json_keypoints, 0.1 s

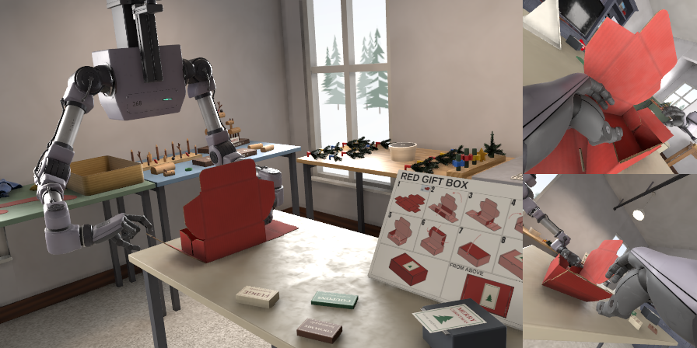R 479 -284 870, 27 72 -64, 22 60 77, 48, tips 15 15 125, 23 78 125, 5 78 125, -11 40 66, -27 38 59. L 476 81 836, -8 -98 -18, -99 10 -9, 45, tips 15 -17 124, 23 -77 126, 5 -77 125, -11 -40 66, -27 -38 60. Base. Camera 1822 -835 1366, -78 58 -23, 61 79 -9
{"right": {"points": [446.9, -370.0, 947.2, 471.5, -304.2, 844.2, 486.2, -263.3, 896.1], "thumb": [15.2, 15.5, 124.6], "index": [23.3, 78.2, 125.3], "middle": [5.0, 78.1, 125.4], "ring": [-11.3, 39.6, 65.8], "little": [-27.0, 37.6, 59.4]}, "left": {"points": [485.9, 198.6, 857.5, 443.6, 84.2, 833.1, 508.0, 77.6, 839.1], "thumb": [14.9, -17.0, 123.8], "index": [23.2, -76.8, 125.7], "middle": [5.0, -77.1, 125.4], "ring": [-11.3, -40.0, 66.4], "little": [-27.0, -37.6, 59.8]}, "base": [0.0, 0.0, 0.000]}

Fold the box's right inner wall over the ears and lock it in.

{"right": {"points": [446.2, -369.9, 947.0, 470.5, -304.2, 843.8, 485.3, -263.2, 895.7], "thumb": [15.3, 15.9, 124.7], "index": [23.0, 78.4, 125.3], "middle": [5.0, 77.4, 124.9], "ring": [-11.5, 39.9, 65.7], "little": [-27.2, 37.7, 59.6]}, "left": {"points": [484.3, 198.4, 853.4, 441.7, 84.0, 829.4, 506.6, 77.4, 835.0], "thumb": [11.8, -16.2, 123.6], "index": [23.3, -77.0, 125.7], "middle": [5.0, -76.0, 124.4], "ring": [-11.3, -40.0, 66.8], "little": [-27.1, -36.9, 59.8]}}
